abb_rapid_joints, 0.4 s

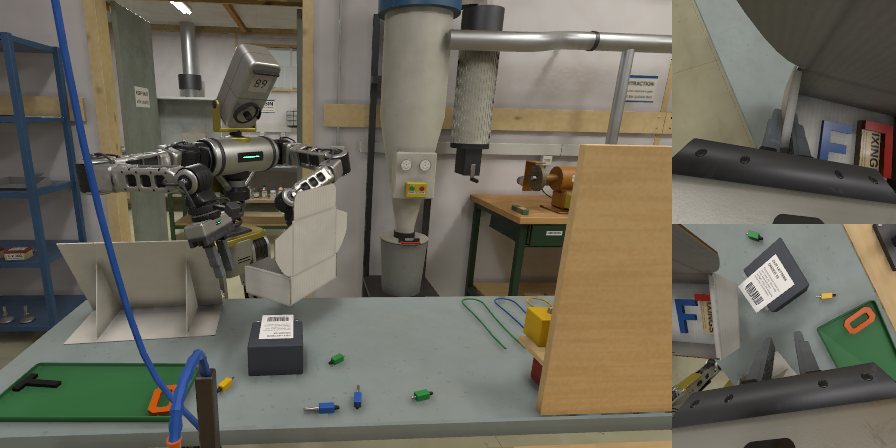R joints 74 80 -72 97 91 -78 -1, 449 -419 218, 23 14 -96, 31 -95 -6, 28. L joints 88 -4 -108 88 53 -79 105, 472 -84 144, 57 3 -82, 5 -100 -1, 9. Torso joints 488. Base. Camera 1138 -992 550, -54 80 -25, 83 56 2
T_ROB_R: MoveAbsJ [73.6,79.7,-71.7,97.0,91.2,-77.7,-1.3], vmax, fine, tool0;
T_ROB_R: g_MoveTo 28.2;
T_ROB_L: MoveAbsJ [87.8,-3.9,-108.1,88.1,52.9,-78.7,104.8], vmax, fine, tool0;
T_ROB_L: g_MoveTo 9.1;
Set_torso [488.3];
Set_base [0.0,0.0,0.0];

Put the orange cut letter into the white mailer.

T_ROB_R: MoveAbsJ [74.8,79.1,-76.9,86.1,86.4,-75.7,17.2], vmax, fine, tool0;
T_ROB_R: g_MoveTo 40.0;
T_ROB_L: MoveAbsJ [87.7,-3.7,-108.2,88.2,52.6,-78.5,105.0], vmax, fine, tool0;
T_ROB_L: g_MoveTo 0.0;
Set_torso [489.3];
Set_base [0.1,0.0,0.0];
